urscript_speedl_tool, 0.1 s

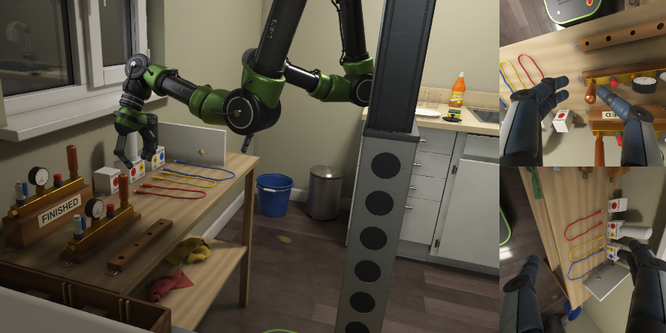R -52 329 1233, -58 80 19, -75 -61 25, 126, tips 0 -75 146, 12 74 147, -12 74 147. L -287 372 1059, 10 99 14, -57 17 -80, 40, tips 0 29 145, 12 -28 147, -12 -28 147. Base. Camera 1377, 2 34 94, 100 -5 0

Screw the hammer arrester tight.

speedl(in_tool([0.001, -0.003, -0.004, 0.00, 0.00, 0.00]), a=5) # right
rq_move(0) # right
set_thumb([0.000, 0.000, 0.000]) # right
set_index([0.000, 0.000, 0.000]) # right
set_middle([0.000, 0.000, 0.000]) # right
speedl(in_tool([0.053, -0.013, -0.009, 0.00, 0.00, 0.00]), a=5) # left
rq_move(175) # left
set_thumb([0.000, 0.000, 0.000]) # left
set_index([0.000, 0.000, 0.000]) # left
set_middle([0.000, 0.000, 0.000]) # left
set_base([0.000, 0.000, 0.00])
